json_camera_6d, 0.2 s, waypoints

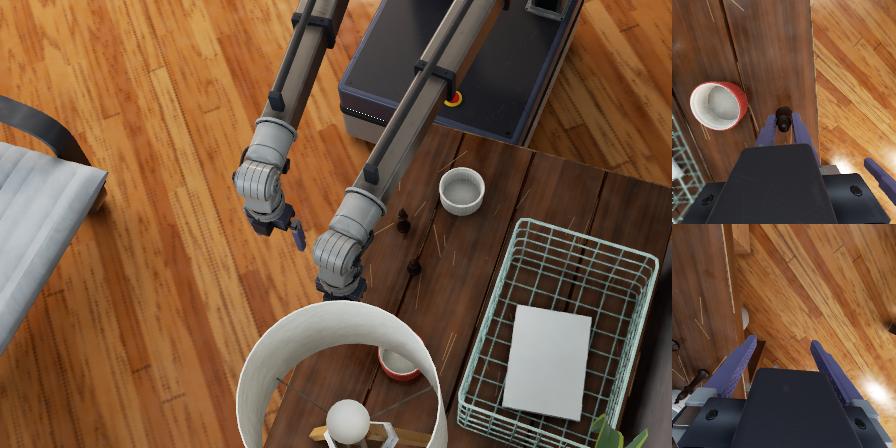R -108 25 1712, 11 41 90, -90 -34 26, 80. L 18 162 1633, 7 48 87, -90 -34 26, 22. Camera 1636, -11 -41 -90
{"right": {"position": [-0.108, 0.025, 1.712], "rotation": [-0.414, 0.846, -0.336, -0.904, -0.338, 0.263], "gripper": 0.080}, "left": {"position": [0.018, 0.162, 1.633], "rotation": [-0.422, 0.807, -0.413, -0.904, -0.338, 0.263], "gripper": 0.022}}

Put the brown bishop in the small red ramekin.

{"right": {"position": [-0.107, 0.026, 1.712], "rotation": [-0.414, 0.845, -0.337, -0.904, -0.338, 0.263], "gripper": 0.080}, "left": {"position": [0.042, 0.175, 1.624], "rotation": [-0.421, 0.807, -0.413, -0.904, -0.338, 0.262], "gripper": 0.013}}
